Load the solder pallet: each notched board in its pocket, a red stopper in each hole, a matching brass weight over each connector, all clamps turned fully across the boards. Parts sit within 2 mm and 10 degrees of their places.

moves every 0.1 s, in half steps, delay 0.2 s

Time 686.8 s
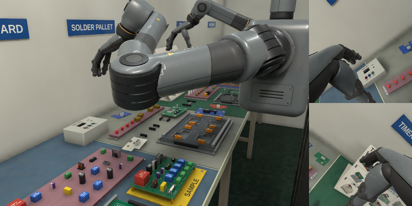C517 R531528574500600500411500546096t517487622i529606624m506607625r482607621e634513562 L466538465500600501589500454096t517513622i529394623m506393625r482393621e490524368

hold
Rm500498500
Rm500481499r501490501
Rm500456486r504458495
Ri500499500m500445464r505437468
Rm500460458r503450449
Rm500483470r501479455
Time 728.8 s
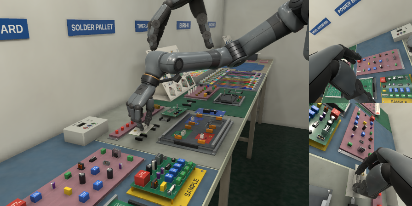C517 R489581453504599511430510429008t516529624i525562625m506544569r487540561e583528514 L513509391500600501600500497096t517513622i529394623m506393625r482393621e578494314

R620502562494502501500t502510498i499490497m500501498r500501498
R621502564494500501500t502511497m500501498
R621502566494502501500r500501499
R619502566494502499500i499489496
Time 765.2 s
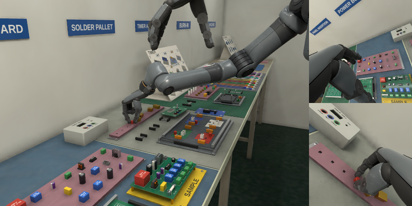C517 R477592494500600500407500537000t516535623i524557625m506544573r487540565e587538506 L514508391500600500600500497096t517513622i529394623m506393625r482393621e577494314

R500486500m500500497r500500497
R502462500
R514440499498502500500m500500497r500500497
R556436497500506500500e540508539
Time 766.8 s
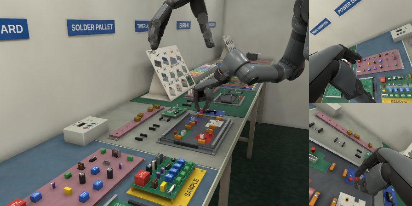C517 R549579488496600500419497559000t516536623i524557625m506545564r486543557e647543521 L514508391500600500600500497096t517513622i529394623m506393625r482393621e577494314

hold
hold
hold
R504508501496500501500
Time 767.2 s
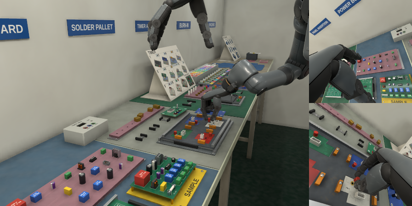C517 R554587488497600501420497560000t516536623i524557625m506545564r486543557e652543520 L513508391500600500600500497096t517513622i529394623m506393625r482393621e577494314

R506516501494500499500t503508498i499491497
R504514501
R500508500
R498504500
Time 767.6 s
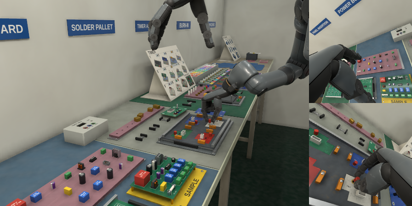C517 R555589488497600499420499560000t516536623i524557625m506545564r486543557e654542520 L514508391500600500600500497096t517513622i529394623m506393625r482393621e577494314

R498502500
R500504500
hold
hold
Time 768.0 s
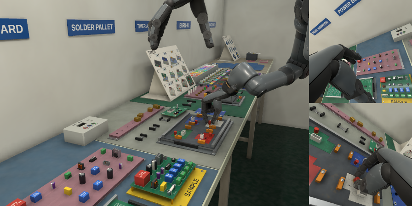C517 R555590488498600498420499560000t517535624i524557625m506545564r486543557e654542520 L514508391500600500600500497096t517513622i529394623m506393625r482393621e577494314

R500502500t502506499i499494498
Rt501502499i500498499
Rt500499500i500501500
Rt500499500i500501500
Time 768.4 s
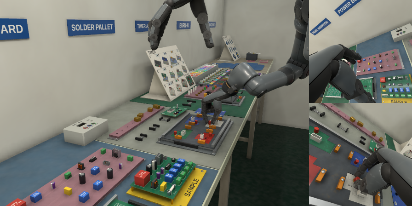C517 R555591488498600498420499560000t517535624i524557625m506545564r486543557e654542520 L514508391500600500600500497096t517513622i529394623m506393625r482393621e577494314

Rt500498500i500502500
Rt500498500i500502500
Rt500494500i500506500m500500502r500499501
Rt500491500i501509500m500499505r500499505
Rm500500506r500499505
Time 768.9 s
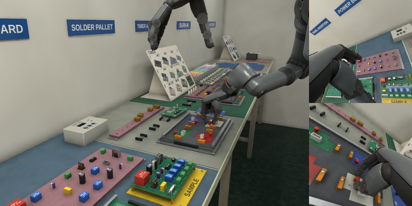C517 R555591488498600498420499560003t516532624i525560625m506545564r486543557e654542520 L514508391500600500600500497096t517513622i529394623m506393625r482393621e577494314

Rm500500506r500499505
Rm500500505r500499505
Rm500500504r500499504
hold
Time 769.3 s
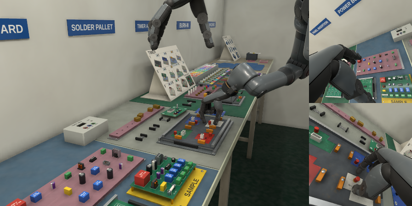C517 R555591488498600498420499560015t516525624i525568625m506544571r487541562e654542520 L514508391500600500600500497096t517513622i529394623m506393625r482393621e577494314

Rm500500501r500500501
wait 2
R500498500
R500490500
R502482500
R506474499496500493500
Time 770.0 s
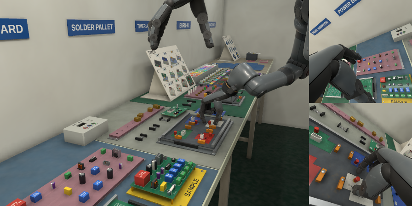C517 R555591488498600498420499560016t516524624i525568625m506544575r487540566e654542520 L514508391500600500600500497096t517513622i529394623m506393625r482393621e577494314

R511472496493500485500e487500507
R519482492493500483500
R525496491495500485500
R517506493
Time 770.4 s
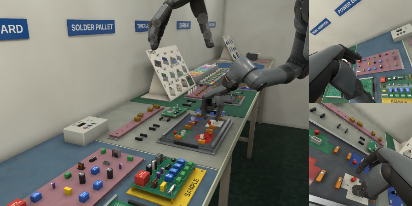C517 R556586487503600495420505560016t516524624i525568625m506544575r487540566e653542521 L514508391500600500600500497096t517513622i529394623m506393625r482393621e577494314

R505512497
R498516502
R495518503
R496514503
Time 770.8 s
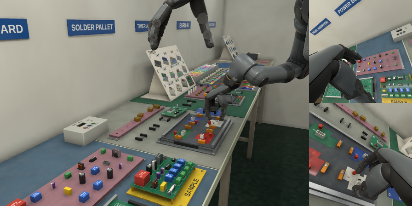C517 R560586486509599493421512560016t516524624i525568625m506544575r487540566e653542520 L514508391500600500600500497096t517513622i529394623m506393625r482393621e577494314

hold
R502508500i500504501
hold
R504500499i500505501
R505492497
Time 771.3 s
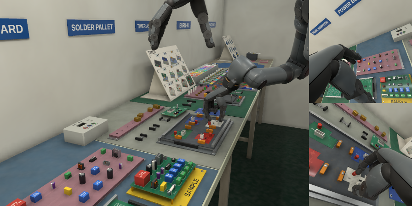C517 R559588486509599493421511560014t516524624i525566624m506544575r487540566e653543520 L514508391499600500600501497096t517513622i529394623m506393625r482393621e577494314

R504486497i500504501
R502486500i500501500
R500492500i500498500
hold
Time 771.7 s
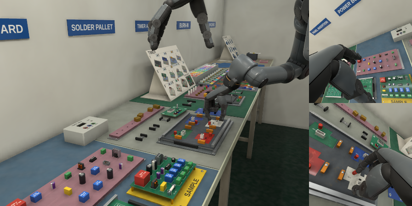C517 R560587486509599493421512560017t516524624i526570625m506544575r487540566e653543520 L514508391500600500600500497096t517513622i529394623m506393625r482393621e577494314

hold
hold
R493474504t500498500i500502500
R477452509t500496500i500504500
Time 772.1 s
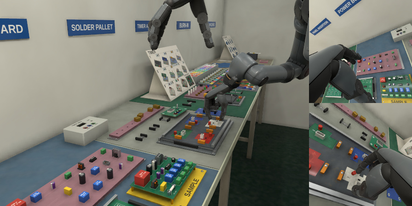C517 R560585486509599493421512560016t516524624i525569625m506544575r487540566e653543520 L514508391500600500600500497096t517513622i529394623m506393625r482393621e577494314

R435464523500500502500e438510506
R391486538503500504500e410512508
R372496546503498504500t501499500e398510502
R370500544503500505500e402502499
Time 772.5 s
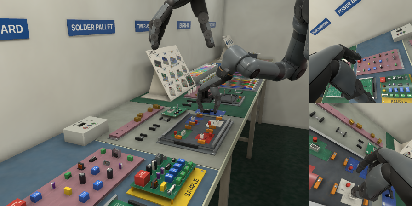C517 R553579488509599493421511560021t516521624i526572625m506544575r487540566e646544521 L514508391499600500600501497096t517513622i529394623m506393625r482393621e577494314

R372500544504500507500
R374498545505500507500
R372498546505500507500
R372500544504500507500
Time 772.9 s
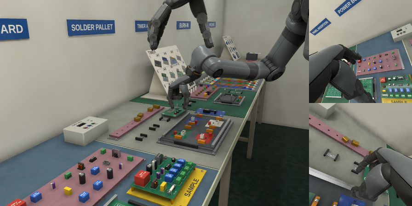C517 R521578500505600496420507560022t517520624i526573625m506544575r487540566e624545521 L514508391500600500600500497096t517513622i529394623m506393625r482393621e577494314

R370504544504500507500
R380510542e411466481
R420528528503500505500
R460542516
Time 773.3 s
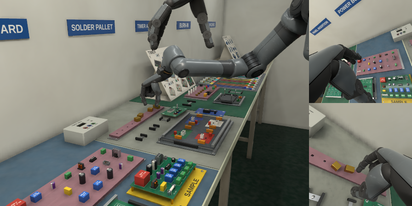C517 R496578509502600499420503560022t517520624i526573625m506544575r487540566e602540517 L514508391500600500600501497096t517513622i529394623m506393625r482393621e577494314

R489534506
hold
R502504500
hold
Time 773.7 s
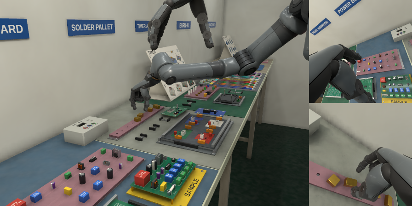C517 R484585513500600500420500560022t517520624i526573625m506544575r487540566e594537514 L513508391500600500600500497096t517513622i529394623m506393625r482393621e577494314

R500504498t500504500i500495500
R501516496t500506500i500493500
R501528496500502500500i500493500
R502530498t500505500i500493500
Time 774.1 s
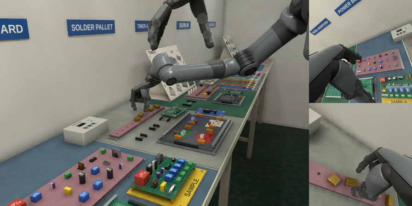C517 R484586513500600500420500560019t517522624i526570625m506544575r487540566e594538514 L514508391500600500600500497096t517513622i529394623m506393625r482393621e577494314

R500520498t500504500i500493500
R500512500t499504500i499493500
Rt499505500i499492499
Rt500501500i500496499
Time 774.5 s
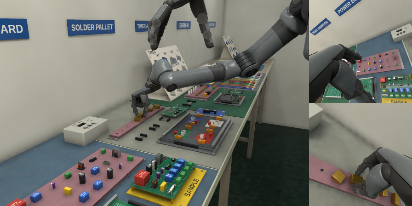C517 R484591513500600500421500561008t517528624i525561626m506544575r487540566e594539512 L514508391500600500600500497096t517513622i529394623m506393625r482393621e577494314

R502500500t501508498i499491497m500500499r500500499
Rt503516495i499485494m500500497r500500497
Rt503520494i498481492
Rm500500497r500500497
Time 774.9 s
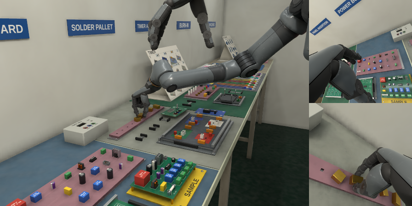C517 R485592512500600500421500561006t516529624i525559626m506544574r487541566e594539512 L514508391500600500600500497096t517513622i529394623m506393625r482393621e577494314

Rt504519494i498480491m500500497r500500497
R500498500m500500497
R500494500m500500497r500500497
R500486500
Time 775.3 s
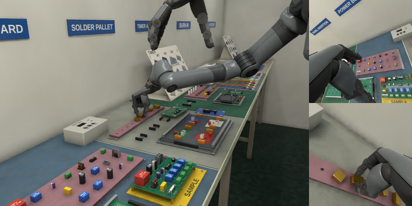C517 R485592513500600500421500561005t515530623i524558625m506544570r487541562e594539512 L514508391500600500600500497096t517513622i529394623m506393625r482393621e577494314

R502464498t505519494m500500497r500501497
R510444490500502500500
R538442456500506500500m500500497r500501498
R570454423500508500500e537522501
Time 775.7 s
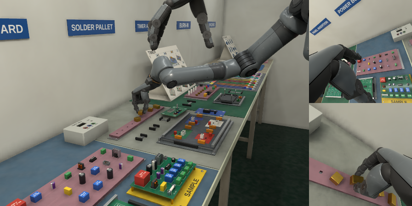C517 R485586512500600500421500561005t515530623i524558625m506544567r487541558e594539513 L513508391500600500600500497096t517513622i529394623m506393625r482393621e577494314

R587474403500510502500e545532491
R594492398502512500500e544536477
R596500395500514500500e540536466
R593502394500514500500e537534460
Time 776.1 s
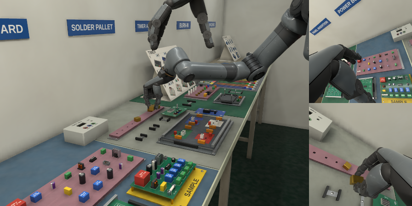C517 R497578498498600500424499565005t515530623i524558625m506544564r487542557e602543513 L514508391500600500600500497096t517513622i529394623m506393625r482393621e577494314

R593506394500512500500t506519494m500501499r500501499e534532457
R590512399500510500500e532528455
R562532431500508498500e526520468
R530548466500504498500
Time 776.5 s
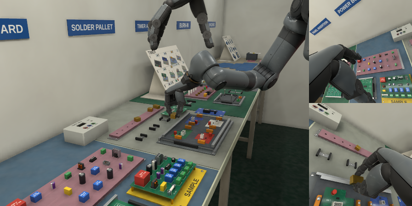C517 R520578472497600501432497573005t515530623i524558625m506545564r486542556e610550505 L514508391500600500600500497096t517513622i529394623m506393625r482393621e577494314

R510536488
hold
hold
R502500500
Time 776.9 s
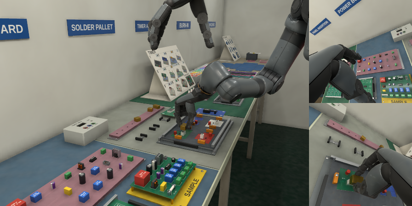C517 R526585465498600501434498575005t516530624i524558625m506545563r486543556e615553500 L514508391500600500600500497096t517513622i529394623m506393625r482393621e577494314

hold
R500506500500502500500
R498510500
R498510500
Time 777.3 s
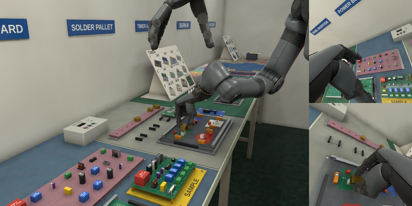C517 R526585465498600501434498575005t516530624i524558625m506545563r486543556e615553500 L514508391500600500600500497096t517513622i529394623m506393625r482393621e577494314

R500508500
R500508500
R498506502t506520494
R498506502
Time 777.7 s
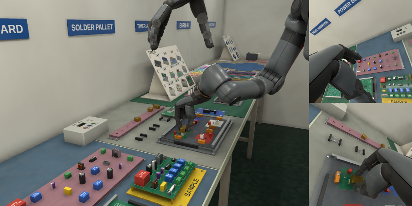C517 R526588465498600501434498575005t516530624i524558625m506545563r486543556e615554500 L514508391500600500600500497096t517513622i529394623m506393625r482393621e577494314

R500508502
R500510500
hold
R500510500500500500500
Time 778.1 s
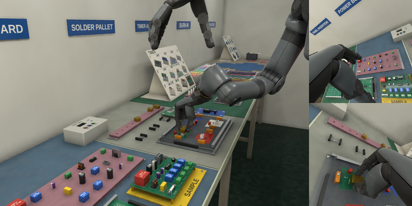C517 R526588465497600501434498575006t516529624i524558625m506545563r486543556e615554500 L514508391499600500600501497096t517513622i529394623m506393625r482393621e577494314

hold
hold
R500502500500498498500
R500494500500494500500
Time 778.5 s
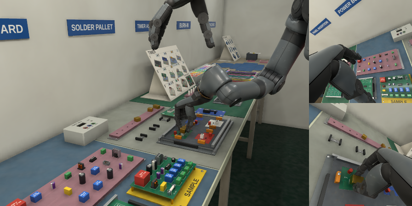C517 R526588465497600501434497575006t516529624i524557625m506545563r486543556e615554500 L514508391499600500600501497096t517513622i529394623m506393625r482393621e577494314

hold
hold
R500502502
R498504502
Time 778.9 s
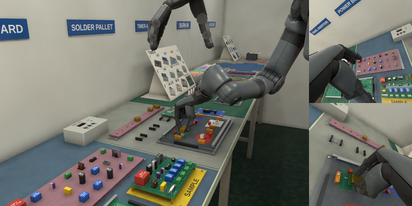C517 R526588465497600501432497574006t517529624i524557625m506545563r486543556e616553501 L513508391500600500600500497096t517513622i529394623m506393625r482393621e577494314

R498506500
R500506500
R502506500
hold
